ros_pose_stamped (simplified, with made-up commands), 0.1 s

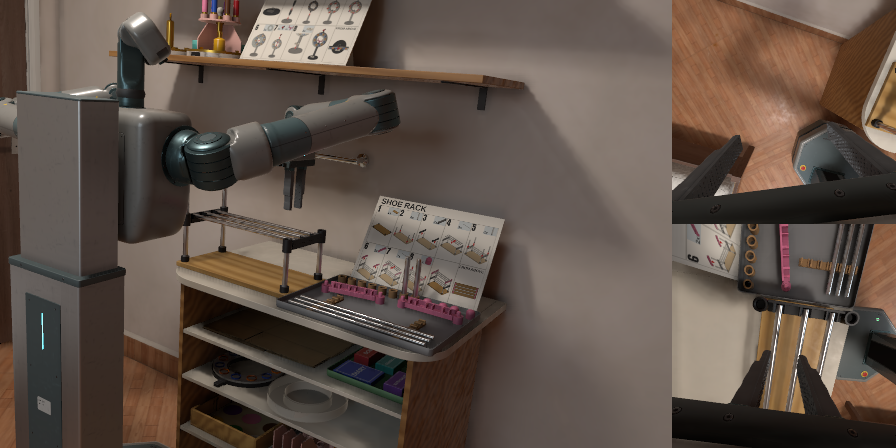R 546 -144 246, 0 1 -100, -100 5 0, 40. L 419 481 260, 0 0 -100, 39 -92 0, 128. Base. Camera -956 -1132 602, 85 47 -22, 50 -86 8
right_pose: {position: {x: 0.5461, y: -0.1441, z: 0.2461}, orientation: {x: -0.689, y: 0.724, z: 0.003, w: 0.002}}
right_gripper: {position: 0.0397}
left_pose: {position: {x: 0.4187, y: 0.4813, z: 0.2604}, orientation: {x: 0.980, y: 0.197, z: -0.001, w: 0.000}}
left_gripper: {position: 0.1280}
base: {forward: 0.0000, left: 0.0000, turn_left: 0.000}

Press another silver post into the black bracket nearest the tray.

right_pose: {position: {x: 0.5665, y: -0.2118, z: 0.2299}, orientation: {x: -0.689, y: 0.725, z: 0.001, w: 0.000}}
left_pose: {position: {x: 0.4190, y: 0.4810, z: 0.2603}, orientation: {x: 0.980, y: 0.198, z: -0.001, w: 0.000}}
